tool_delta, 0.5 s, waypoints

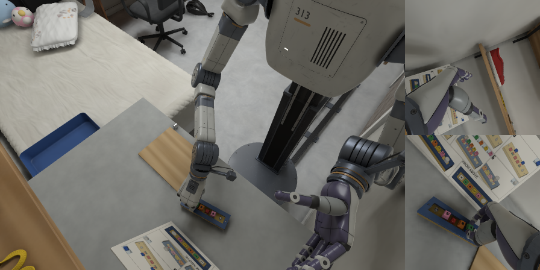R -49 815 221, 0 100 0, -48 -1 -88, 3, tips 16 34 123, 16 60 124, 7 45 63, -10 43 56, -22 41 51. L 127 385 55, -97 -14 -18, -14 -26 95, 96, tips 15 12 123, 21 -106 124, 4 -106 125, -13 -107 122, -28 -104 102. Base. Camera 1642, -3 85 53, 100 3 0

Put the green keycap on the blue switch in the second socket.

R500500507500500500497t501510497i501490497m500500500r500500500l500500500 L500500500 B500500500
